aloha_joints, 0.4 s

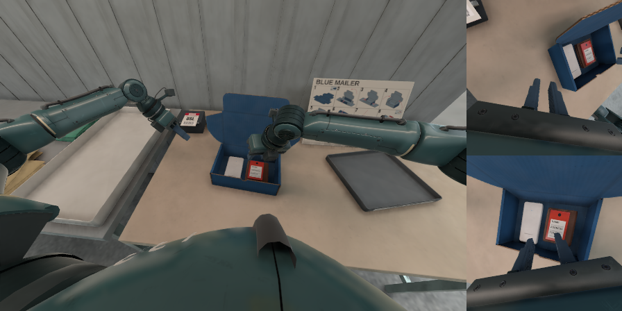R joints 86 25 -94 104 68 -67 63, 477 6 146, 31 27 -91, 38 -91 -14, 38. L joints 70 62 -72 89 104 -69 -13, 520 283 156, 18 -48 -86, -59 -75 30, 17. Torso joints 411. Base. Head 11 47. Camera 107 15 538, 67 13 -73, 19 -98 0
[1.219, 1.086, -1.248, 1.555, 1.808, -1.202, -0.225, 0.16, 1.494, 0.433, -1.642, 1.816, 1.192, -1.162, 1.094, 0.35, 0.411, 0.000, 0.000, 0.000, 0.193, 0.822]

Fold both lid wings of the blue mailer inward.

[1.153, 0.940, -1.100, 1.213, 2.059, -1.324, -0.996, 0.00, 1.431, 0.887, -1.594, 2.016, 1.397, -0.852, 0.377, 0.00, 0.411, 0.000, 0.000, 0.000, 0.191, 0.822]
